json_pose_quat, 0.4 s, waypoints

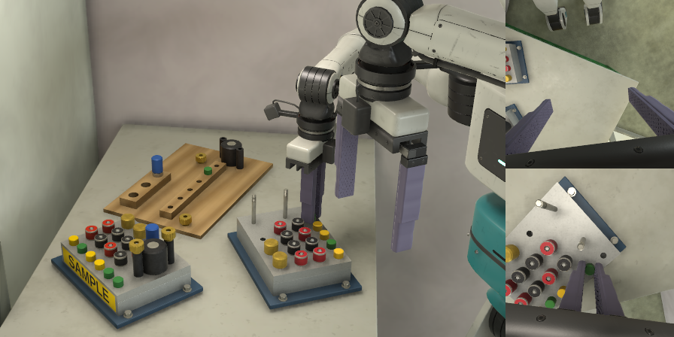R 292 -365 72, 0 0 -100, -83 -56 0, 16. L 437 57 343, 0 0 -100, 0 100 0, 128. Base. Camera 946 826 894, -36 -80 -47, -91 40 1
{"right": {"position": [0.292, -0.365, 0.072], "rotation": [0.001, -0.883, 0.469, -0.001], "gripper": 0.016}, "left": {"position": [0.437, 0.057, 0.343], "rotation": [0.001, 0.000, 1.000, 0.000], "gripper": 0.128}, "base": [0.000, 0.000, 0.000]}

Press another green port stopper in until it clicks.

{"right": {"gripper": 0.031}}
